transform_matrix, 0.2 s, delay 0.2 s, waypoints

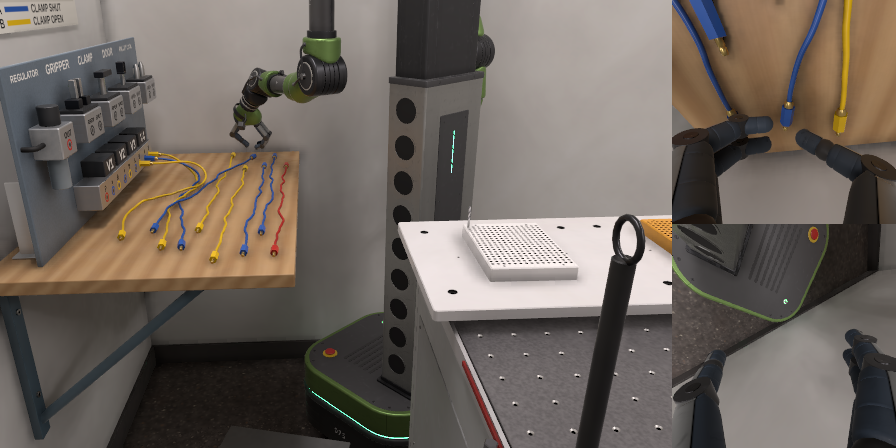R 5 -217 624, 37 16 -92, 78 48 40, 126, tips 0 -75 146, 12 74 147, -12 74 147. L 497 142 892, 14 -22 -97, 84 54 0, 22, tips 0 20 130, 12 -19 131, -12 -19 131. Base. Camera -998 1221 1346, 67 -65 -37, -70 -71 -1
right matrix: -0.503 0.782 0.368 0.005 0.863 0.480 0.161 -0.217 -0.051 0.399 -0.916 0.624; gripper: 0.126; thumb: 0.000 -0.075 0.146; index: 0.012 0.074 0.147; middle: -0.012 0.074 0.147
left matrix: -0.518 0.844 0.139 0.497 0.816 0.536 -0.217 0.142 -0.257 0.001 -0.966 0.892; gripper: 0.022; thumb: 0.000 0.020 0.130; index: 0.012 -0.019 0.131; middle: -0.012 -0.019 0.131
base: 0.000 0.000 0.000

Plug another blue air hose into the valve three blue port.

right matrix: -0.497 0.782 0.377 0.006 0.866 0.473 0.160 -0.217 -0.053 0.406 -0.912 0.624
left matrix: -0.516 0.845 0.142 0.499 0.818 0.535 -0.212 0.143 -0.255 0.006 -0.967 0.857; thumb: 0.000 0.019 0.130; middle: -0.012 -0.020 0.130
